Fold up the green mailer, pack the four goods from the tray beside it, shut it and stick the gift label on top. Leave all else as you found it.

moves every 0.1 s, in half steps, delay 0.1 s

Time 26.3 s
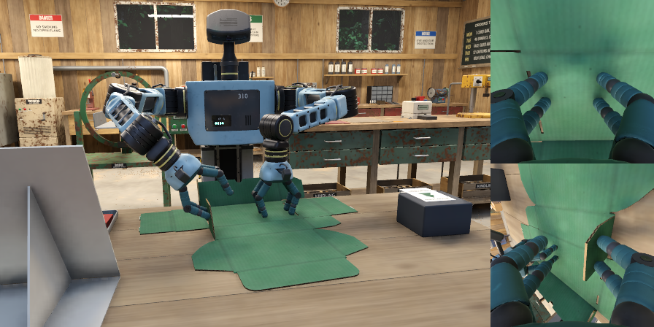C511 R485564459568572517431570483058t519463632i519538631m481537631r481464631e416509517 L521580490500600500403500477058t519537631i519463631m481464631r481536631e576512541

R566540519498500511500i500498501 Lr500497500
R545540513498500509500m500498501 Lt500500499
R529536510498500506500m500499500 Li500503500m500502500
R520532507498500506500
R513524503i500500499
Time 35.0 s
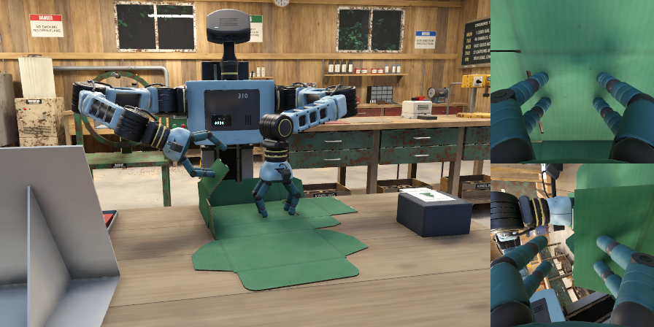C511 R482545488588542522459591490058t519463632i519537631m481537631r481464631e386506533 L521580490500600500403500477057t519537631i519464631m481464631r481536631e576512541

R418488478493500526500
R392476471491500537500
R392468471490500545500i500499500
R418458478489500549500m500499500e498448514 Lr500504501
R448454486486500552500e512440505
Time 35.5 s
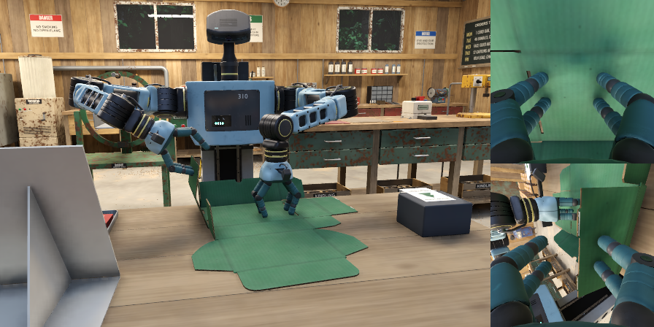C511 R468542484579557520445582486059t519463632i519538631m481537631r481464631e383502537 L521580490500600500403500477057t519536631i519464631m481464631r481536631e576512541

R484454497486500552500
R514462505486500552500i500499500
R551490521486502549500
R577524534487502545500 Lt500500501
R589558544487502542500 Li500496501r500505501
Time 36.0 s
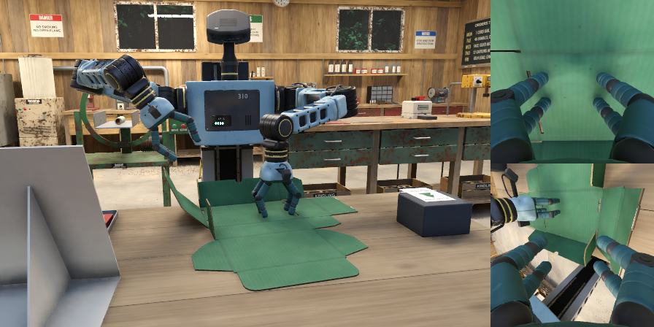C511 R464535483555583514420556480058t519463632i519537631m481537631r481464631e387490536 L521580490500600500403500477057t519536631i519464631m481464631r481536631e576512541

R588578546485502541500e576456469
R578594542485502541500
R570602538485502541500
R563608535487502539500 Lm500500501
R557612532488500538500 Li500495500
